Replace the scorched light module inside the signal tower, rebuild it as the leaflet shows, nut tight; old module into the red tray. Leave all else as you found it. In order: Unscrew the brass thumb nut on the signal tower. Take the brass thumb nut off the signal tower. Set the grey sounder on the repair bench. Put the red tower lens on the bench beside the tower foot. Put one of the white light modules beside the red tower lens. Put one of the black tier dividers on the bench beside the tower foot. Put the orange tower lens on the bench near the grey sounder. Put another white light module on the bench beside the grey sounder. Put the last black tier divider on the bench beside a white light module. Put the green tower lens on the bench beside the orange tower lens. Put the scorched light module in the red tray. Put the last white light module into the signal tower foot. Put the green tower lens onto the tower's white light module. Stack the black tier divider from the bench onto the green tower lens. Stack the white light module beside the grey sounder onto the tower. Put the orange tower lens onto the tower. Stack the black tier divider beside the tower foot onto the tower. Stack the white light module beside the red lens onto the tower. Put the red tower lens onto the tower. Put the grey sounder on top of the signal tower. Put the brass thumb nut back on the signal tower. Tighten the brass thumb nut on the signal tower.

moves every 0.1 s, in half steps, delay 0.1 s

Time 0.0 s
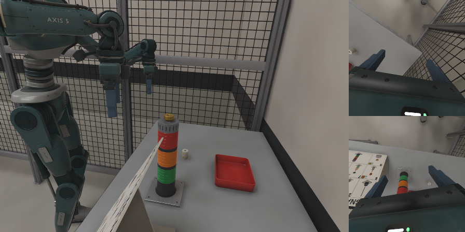C521 R461546382500600500482500598110e393491349 L471560495501600500481500598110e414532537

hold
B500499499
B501496497
B502491494
B502486490
B503482487
B503479484
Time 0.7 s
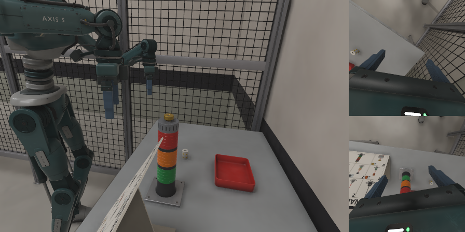C521 R460546376500600499485501599110e392491342 L473560488501600500484500599110e417532530

B504475481
B504472478
B505468476
B505466475
B506464473
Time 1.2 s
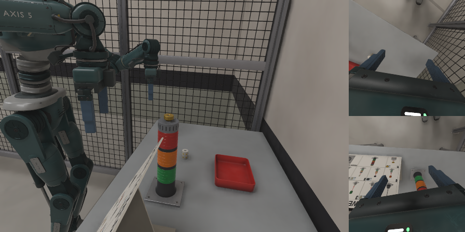C521 R456546354500600500492500600110e385491325 L478560464501600500491500600110e426532509

B506463472
B506462472
B506462472
B506462471
B505462471
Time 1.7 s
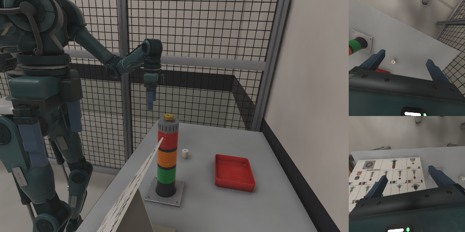C521 R449546324500600500503500600110e375491302 L482560432501600500502500600110e436532482

B505463472
B505465474
B505466475
B505469477
B505472479
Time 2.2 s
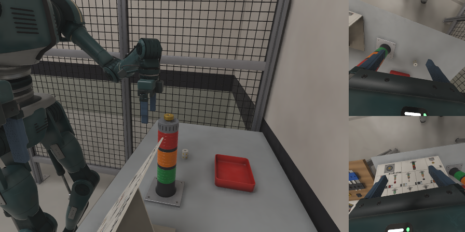C521 R439546297500600500513500599110e364491283 L483560401500600500512500599110e441532456

B504476481
B503480484
B503483488
B502487491
B501492494
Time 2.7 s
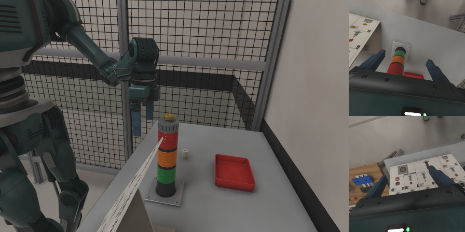C521 R432546281500600500518500598110e356491273 L482560382501600500518500598110e443532441

hold
hold
hold
hold
hold
